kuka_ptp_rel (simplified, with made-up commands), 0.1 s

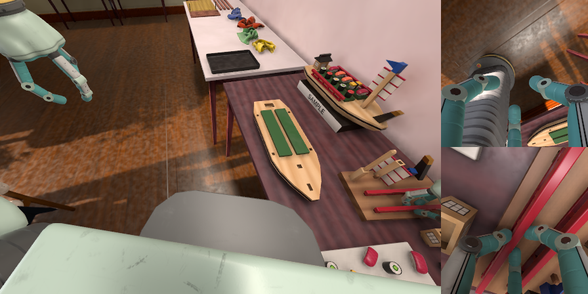R joints 73 91 -91 94 -116 85 148, 329 -598 54, 0 0 -100, 98 17 0, 21, tips 0 -12 147, 19 11 146, -19 11 146. L joints 124 70 -92 109 -130 151 -2, 369 393 359, 0 -1 -100, 96 29 0, 46, tips 0 31 146, 26 -15 147, -27 -15 147. Torso joints 361. Base. Camera 96 10 586, 58 8 -81, 14 -99 0

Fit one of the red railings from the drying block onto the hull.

R: PTP_REL {A1 0.43, A2 0.16, A3 0.71, A4 0.22, A5 -0.49, A6 1.44, A7 -0.50}
R: GRIP(6.4)
